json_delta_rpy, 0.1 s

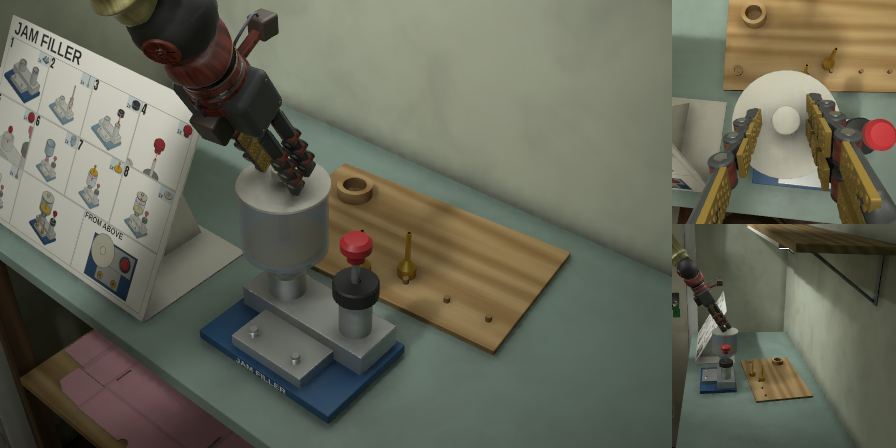R 686 44 247, 47 20 -86, 41 -91 1, 43. Camera 282 -686 810, 44 66 -62, 83 -55 0

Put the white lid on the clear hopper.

{"arm": {"position": {"x": -1.5, "y": -0.3, "z": 3.6}}}
